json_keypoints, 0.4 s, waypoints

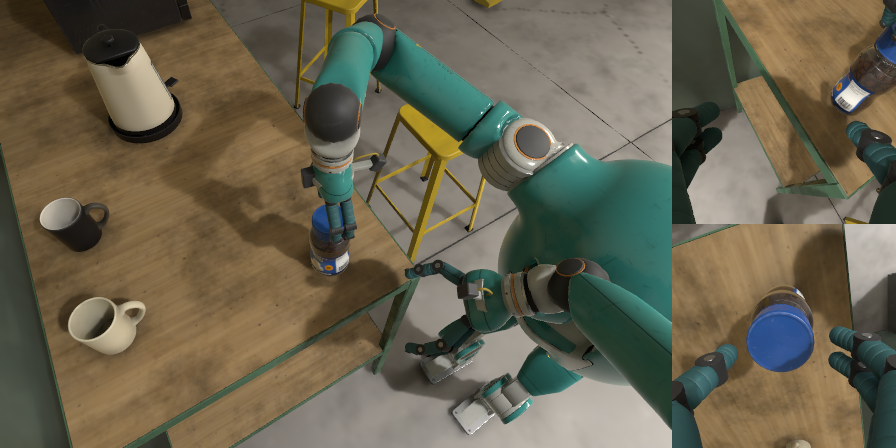R 398 -322 189, 0 -2 -100, 21 98 -2, 76, tips 0 -48 146, 12 45 147, -12 46 147. L 363 -115 151, 62 -48 -62, -52 -84 12, 104, tips 0 61 145, 12 -60 146, -12 -60 146. Camera 597 18 792, -27 -45 -85, -86 51 1
{"right": {"points": [398.1, -319.3, 308.9, 387.8, -368.7, 190.0, 408.1, -275.3, 187.9], "thumb": [0.0, -47.5, 145.6], "index": [11.5, 44.8, 146.9], "middle": [-11.5, 45.6, 146.6]}, "left": {"points": [288.8, -57.6, 226.1, 330.7, -167.2, 159.1, 395.7, -62.6, 143.6], "thumb": [0.0, 61.1, 145.2], "index": [11.5, -59.9, 146.4], "middle": [-11.5, -60.2, 146.1]}}

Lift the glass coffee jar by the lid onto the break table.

{"right": {"points": [378.0, -332.7, 368.3, 365.2, -391.8, 249.7, 390.7, -279.1, 247.1], "thumb": [0.0, -57.1, 145.5], "index": [11.5, 55.5, 146.7], "middle": [-11.5, 55.3, 146.4]}, "left": {"points": [289.0, -57.4, 226.1, 330.9, -167.0, 159.1, 395.9, -62.4, 143.6], "thumb": [0.0, 61.0, 145.3], "index": [11.5, -60.4, 147.1], "middle": [-11.5, -60.3, 146.1]}}
